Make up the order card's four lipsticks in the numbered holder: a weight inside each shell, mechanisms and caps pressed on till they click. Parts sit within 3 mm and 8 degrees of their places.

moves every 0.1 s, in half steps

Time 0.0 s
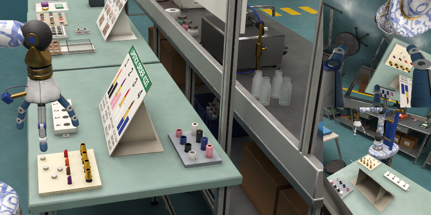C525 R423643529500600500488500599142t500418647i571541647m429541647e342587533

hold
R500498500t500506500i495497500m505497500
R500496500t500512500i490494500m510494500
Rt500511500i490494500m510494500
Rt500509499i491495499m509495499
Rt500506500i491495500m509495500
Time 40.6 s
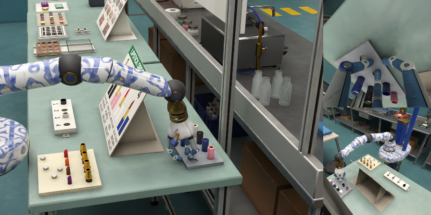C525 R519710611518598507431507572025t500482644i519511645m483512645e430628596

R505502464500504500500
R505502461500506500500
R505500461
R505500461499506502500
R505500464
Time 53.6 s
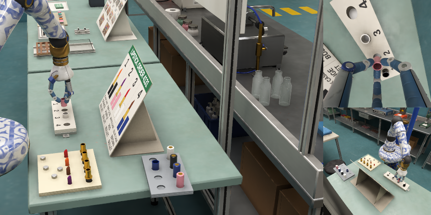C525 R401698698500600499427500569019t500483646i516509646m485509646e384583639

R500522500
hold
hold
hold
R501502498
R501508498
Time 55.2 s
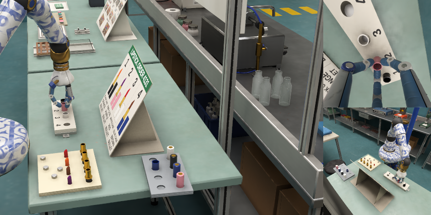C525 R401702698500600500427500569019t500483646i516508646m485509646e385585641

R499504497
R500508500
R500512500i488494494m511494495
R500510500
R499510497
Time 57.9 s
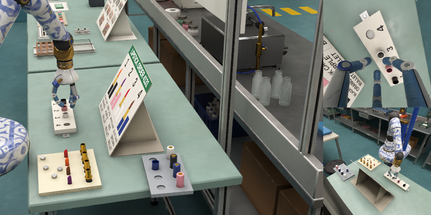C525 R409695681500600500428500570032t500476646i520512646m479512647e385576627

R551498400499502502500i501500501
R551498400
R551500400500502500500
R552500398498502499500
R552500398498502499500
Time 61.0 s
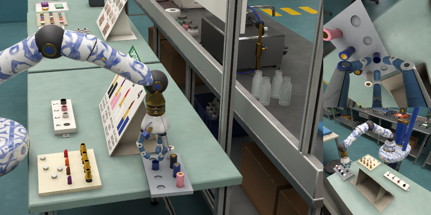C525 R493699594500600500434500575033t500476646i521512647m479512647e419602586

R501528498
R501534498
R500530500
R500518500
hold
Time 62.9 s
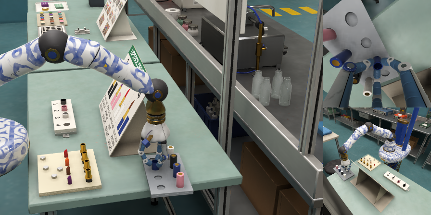C525 R493706594500600500434500575019t500484647i516509647m485509647e421606586

R500470500
R488448500500498500500
R467432501
R438438503500498500500
R413458506500498500500t500508497i491495496m511494495
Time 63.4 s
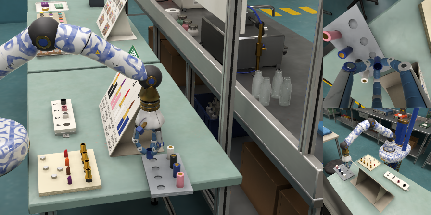C525 R486693594500600500434500575019t500484647i516509646m485509647e414595585

R398478511t500509496i489494495m512494494
R392490517501498503500i488493494m513493493
R394496530501498503500t500510496
R398498542
R403496554501498503500t500510495i487493494
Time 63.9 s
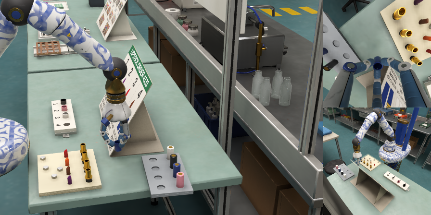C525 R460691600501600500433501574018t500484647i516509646m485509646e397577587

R408496561
R414498570499498502500
R420498576499498502500
R426496581501498503500t500508496i489494494m511493494
R429496583501498503500t500509496i488493494m512493494
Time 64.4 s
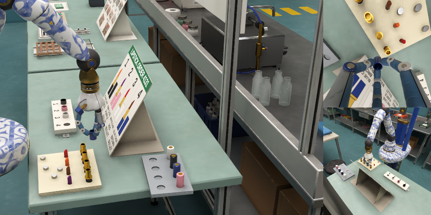C525 R438690619500600500431501573018t500485646i516509647m485509646e386570596

R434498587i487493493m513492493
R437498590502498501500t500508497i489494495m511494495
R438498591502496501500t500507497i490495496m510494495
R443496592
R445498593t500508496i489495495m511494494
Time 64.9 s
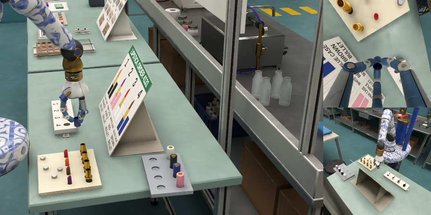C525 R424689640501600500430501571019t500484647i516509647m485509647e380568605

R446498594t500507497i491495495m509495495
R448500590501498503500i490495495m510494495
R452502583t500508496i489494494m511494494
R462510564502498501500t500509496i488494494m513493494
R478520536t500507497i491495496m510495495
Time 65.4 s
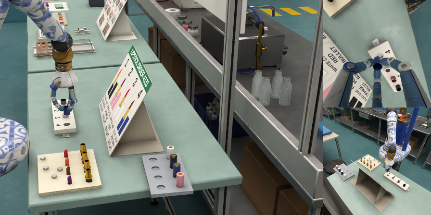C525 R410690664500600500429500570019t500484646i516509646m485509646e381570615

R492520514
R500510504
R500502500
hold
hold
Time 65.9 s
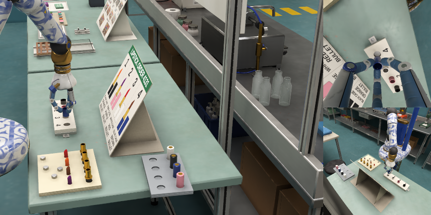C525 R409693666500600500429500570019t500484647i516509647m485509646e382571617

R500500500
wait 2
R501516498
R501532498
R500540500
R498536499
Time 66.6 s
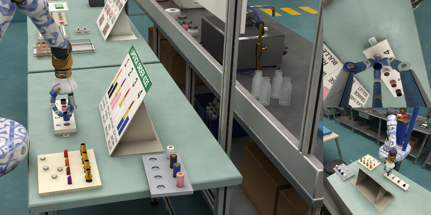C525 R409698666499600500429500570019t500484647i516509647m485509646e385574619

R498522499
hold
R500500500
hold
hold
R500504500
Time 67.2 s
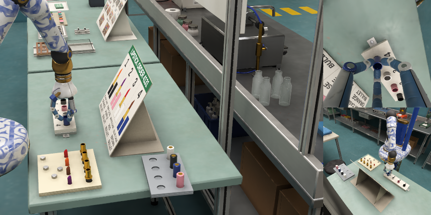C525 R409701666500600500429500570019t500484647i516509647m485509646e387575621

R500508500
R500510500
R500510500
R501510498
R501512498
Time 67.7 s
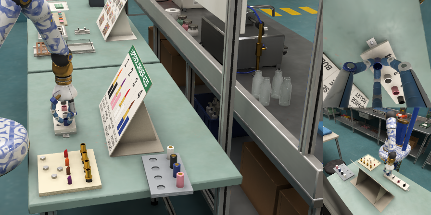C525 R409704666500600500429500570019t500484647i516509647m485509646e388576622

R500512500
R500510500
R500510500t500506497i490496495
R500510500
R500498500t500508497i488495495m511493495
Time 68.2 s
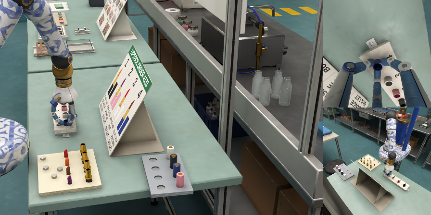C525 R409706666500600500429500570019t500484646i516509646m485509646e389577623

hold
hold
Rm512494494
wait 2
Rt500505498i493496497m508496497
R500498500t500501499i498499499m502499499
Rt500499500i501500500m499500500
R500496500t500499500i501501500m499501500
Rt500498500i501501500m498501500
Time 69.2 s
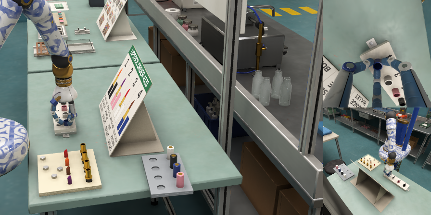C525 R409705666500600500429500570022t500483647i517510647m483510647e389577623

R500494500t500497500i502501500
R500482500t500493500i505503500m495503500
R500468500i504502500m496502500
R501448498i502501500m497502500
R500434500
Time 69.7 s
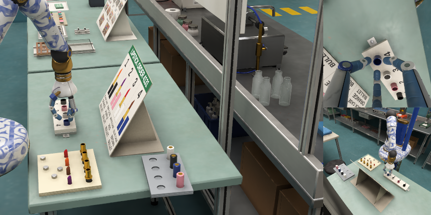C525 R409698666500600500429500570033t500476647i521513647m479512647e385573619

R500432500
R500438500
R500452500
R500468500
R500484500
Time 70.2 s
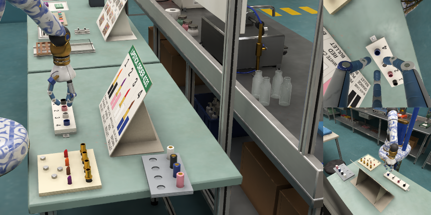C525 R409684666500600500429500570034t500475647i521513647m478512647e378568613

hold
hold
hold
B496500500
B483500500
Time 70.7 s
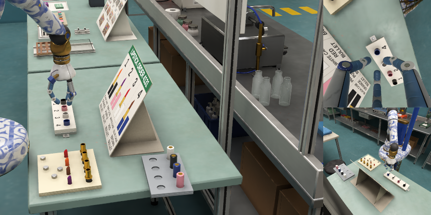C525 R408684666499600500429499570034t500475647i521513647m478512647e377568613

B467500500
B456500499
B452500499
B456500499
B468500500
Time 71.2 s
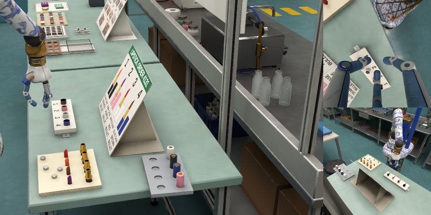C525 R386683660500600500429500570034t500475647i521513647m478512647e357568608

B485500500
hold
hold
hold
hold
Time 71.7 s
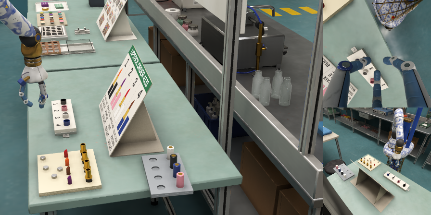C525 R384684660500600500429500570034t500475647i521513647m478512647e353568607

hold
hold
hold
R500500496500514500500t500503500i497498500m503498500
R502500492500530500500t500504498i496497498m505497498
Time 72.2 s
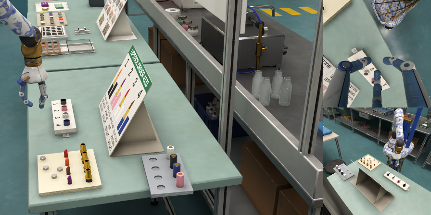C525 R385684659500600500434500575031t500477647i520512647m480512647e353568607

R502502489500536500500t500503500i498499500m502499500
R504502486500536500500t500501500m501500500
R507502481500536500500i500500501
R507502476500536500500
R506504471500538500500
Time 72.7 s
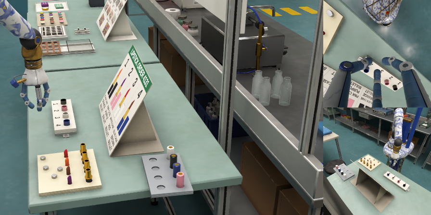C525 R386684655500600501462499592027t500479647i519511647m481511647e351567606

R508506467499538502500
R509506461497536501500
R510506459498536499500
R511506458500536500500
R511506458500536500500
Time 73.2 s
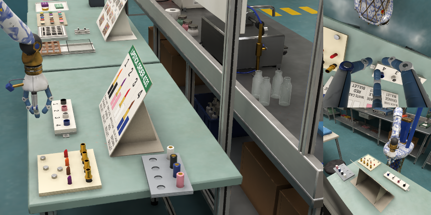C525 R389686644500600501494499600027t500479647i518511647m481511647e349566603

R511506458500536500500
R509508457498536499500
R509506457498536499500
R511506458500536500500
R511506458499536502500
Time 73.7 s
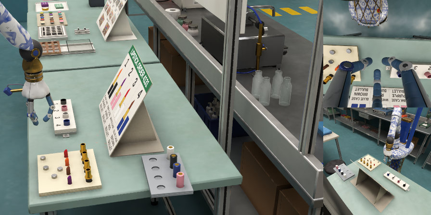C525 R391688633500600501527499596027t500479647i518511647m481511647e348565601

R510508455499536502500
R511508458498536499500
R511506458498536499500
R509506457500536500500
R511508458500536500500
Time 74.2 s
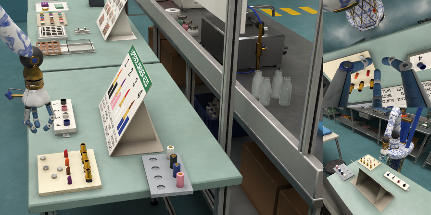C525 R394690622500600501557500582027t500479647i518511647m481511647e348565598

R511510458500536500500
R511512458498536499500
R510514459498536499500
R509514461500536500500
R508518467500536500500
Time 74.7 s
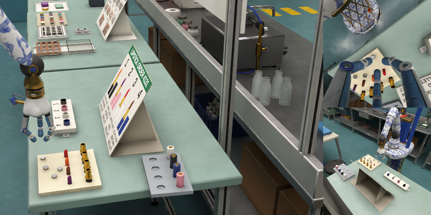C525 R396693612500600501580500560027t500479647i518511647m481511647e350565596

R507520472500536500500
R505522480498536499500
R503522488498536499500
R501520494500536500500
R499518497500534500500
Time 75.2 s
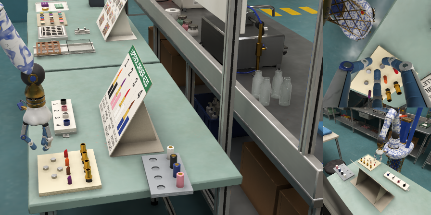C525 R397699608500600500595500530027t500479647i518511647m481511647e355567597

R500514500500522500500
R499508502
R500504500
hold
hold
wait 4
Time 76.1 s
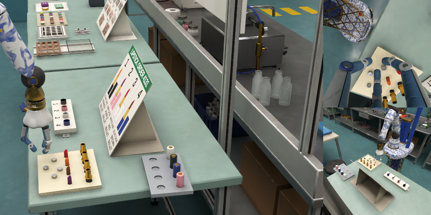C525 R397701608500600500597500524027t500479647i518511647m481511647e357568598

R505486499
R515476498
R539486493
R559504491
R549520492
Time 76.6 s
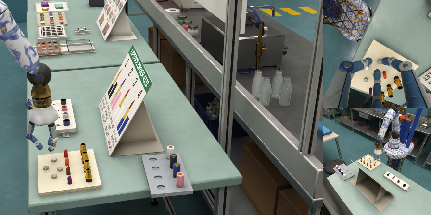C525 R405699607500600500597500524027t500479647i518511647m481511647e359569598

R525526496
R505518499
hold
R500500500
hold
hold
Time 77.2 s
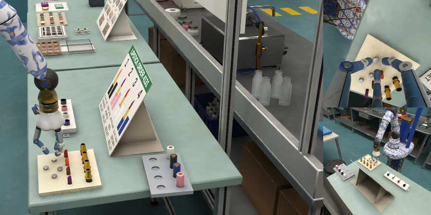C525 R408702606500600500597500524027t500479647i518511647m481511647e364572598

hold
hold
R499510497
R499520497
R499524497
R500520500
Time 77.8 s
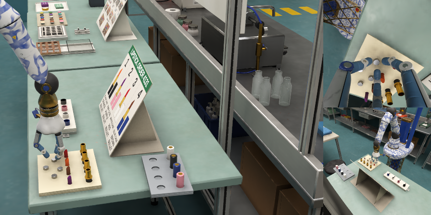C525 R408706606500600500597500524027t500479647i518511647m481511647e367573599

R500512500
hold
hold
hold
R500502500
R500506500
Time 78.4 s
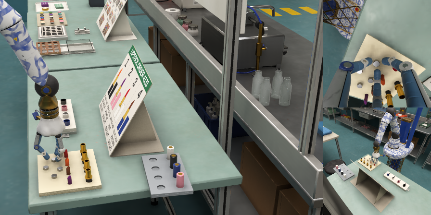C525 R408707606500600500597500524027t500479647i518511647m481511647e368574599

R500510500
R500512500
R500512500
R500512500
R500500500
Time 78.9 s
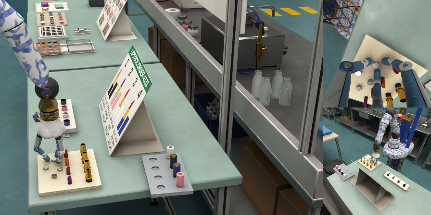C525 R408709606500600500597500524027t500479646i518511646m481511646e370575599

hold
R500500500
hold
Rm500499500
Ri501500500
R498500499
R498502499
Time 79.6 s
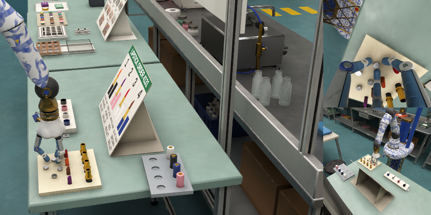C525 R408709606500600500597500524027t500479647i519511647m482510646e369575599

hold
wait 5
Rt500504500i496498500m504498500
Rt500510500i491495500m508495500
Rt500503499i497498499m503498499
Rt500506497i492495496m508496496
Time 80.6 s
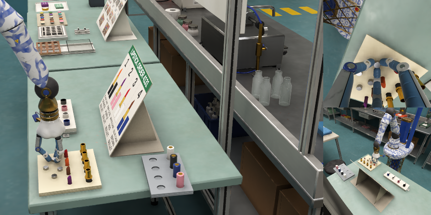C525 R408709606500600500597500524016t500484646i514508646m486508646e369575599

Rt500508496i490494494m511494494
R500502500m510494495
R500494500t500507497i492496496
R500474500
R499454509
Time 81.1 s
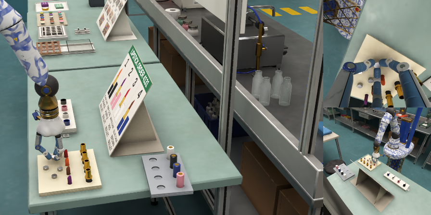C525 R408706606500600500597500524013t500486646i512507645m487508645e368574599

R496438530
R495440560
R491456585
R491478602
R489492608
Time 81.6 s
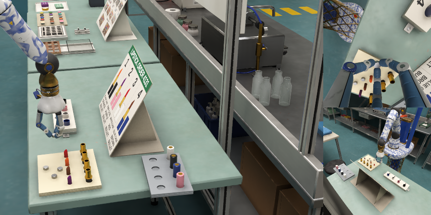C525 R406695625500600500597500524013t500486646i512507645m487508645e358569604

R488498609
R488500609
R487500608m508493495
R488500609
R488498609
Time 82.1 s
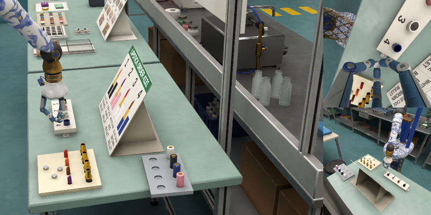C525 R403695654500600500597500524013t500485646i512507645m487507645e359574617

R488500609
R488500609
R487500608
R487500608
R487500608
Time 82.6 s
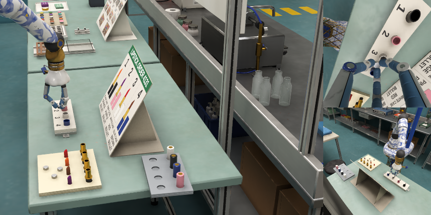C525 R400695682500600500597500524013t500485646i512507645m487507645e359581631

R488500609
R489500608
R489502605
R490504599
R492510579
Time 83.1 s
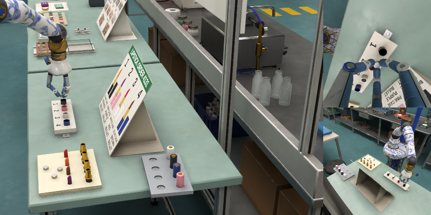C525 R397695710500600500597500524013t500485646i512507645m487507645e359595647

R496520549
R499522521
hold
R500502500
hold
